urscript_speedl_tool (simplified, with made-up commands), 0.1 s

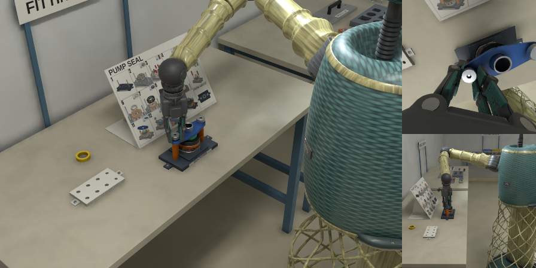R -87 994 1386, 0 100 0, 98 0 21, 27. Base. Camera 1112, 0 58 81, 100 0 0

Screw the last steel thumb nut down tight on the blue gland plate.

speedl(in_tool([0.000, 0.000, 0.000, 0.00, 0.00, 0.64]), a=5)
rq_move(201)
set_base([0.000, 0.000, 0.00])
